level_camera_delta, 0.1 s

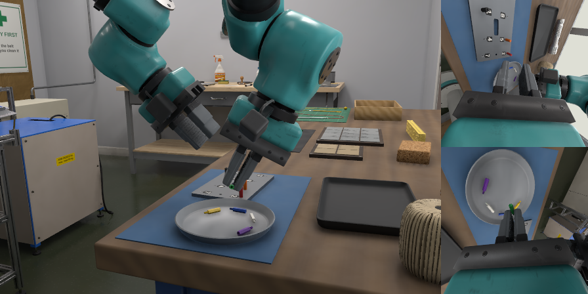R 17 159 514, -46 88 7, -88 -47 8, 5. L -30 116 617, 68 73 -8, 66 -65 -37, 22. Camera 224, 0 22 98, 100 2 0

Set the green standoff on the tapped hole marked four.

R503500509483541508495 L500500500
